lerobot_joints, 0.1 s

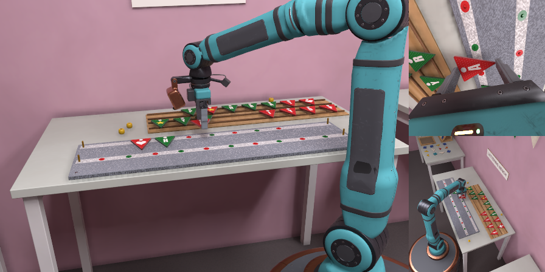R joints -26 -3 113 -1 70 -51, 556 240 66, 0 -1 -100, -98 22 0, 82. Camera -554 694 499, 86 -36 -38, -39 -92 -3
{"j1.pos": -26.1, "j2.pos": -2.7, "j3.pos": 112.6, "j4.pos": -0.6, "j5.pos": 70.0, "j6.pos": -50.9, "grip.pos": 74}

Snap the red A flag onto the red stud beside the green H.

{"j1.pos": -31.3, "j2.pos": -1.8, "j3.pos": 112.9, "j4.pos": -0.1, "j5.pos": 68.9, "j6.pos": -45.9, "grip.pos": 65}
